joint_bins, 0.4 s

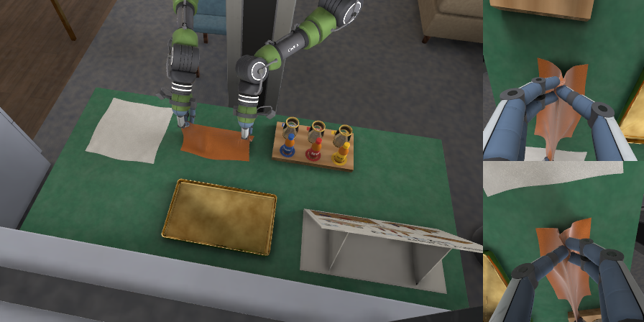R joints -14 -24 107 -16 -46 -154, 358 -173 90, -1 0 -100, -100 8 1, 0, tips 0 -1 144, 12 11 146, -12 12 146. L joints -42 -13 99 -31 -59 -127, 364 31 89, -1 0 -100, 100 3 -1, 0, tips 0 -1 143, 12 -13 146, -12 -13 145. Torso joints 828. Base. Camera 980 108 979, -50 -7 -86, -18 98 2

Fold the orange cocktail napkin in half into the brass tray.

124 133 144 126 112 127 0 128 128 128 128 128 128 128 128 128 135 130 145 133 118 112 0 128 128 128 128 128 128 128 128 128 128 128 128 128
